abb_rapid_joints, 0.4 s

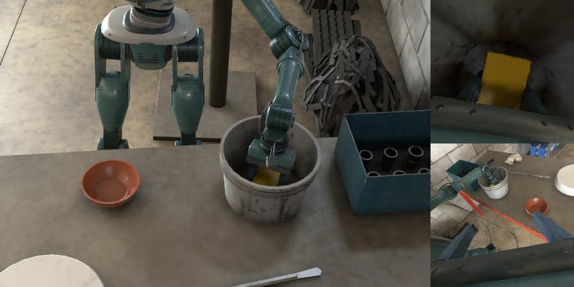R joints 81 60 -20 141 -71 85 37, 290 -131 437, 48 65 -59, 79 -62 -4, 110. L joints 54 40 -45 63 -121 78 -10, 608 351 43, 25 -9 -96, -37 -93 -1, 63. Torso joints 445. Camera 1615 193 1257, -69 2 -72, -1 100 4
T_ROB_R: MoveAbsJ [81.0,59.5,-19.7,141.5,-70.7,85.0,37.1], vmax, fine, tool0;
T_ROB_R: g_MoveTo 110.0;
T_ROB_L: MoveAbsJ [53.8,39.6,-45.3,63.4,-120.5,78.2,-9.9], vmax, fine, tool0;
T_ROB_L: g_MoveTo 63.3;
Set_torso [445.1];

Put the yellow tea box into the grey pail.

T_ROB_L: MoveAbsJ [53.7,39.5,-45.4,63.2,-120.5,77.9,-10.0], vmax, fine, tool0;
T_ROB_L: g_MoveTo 82.3;
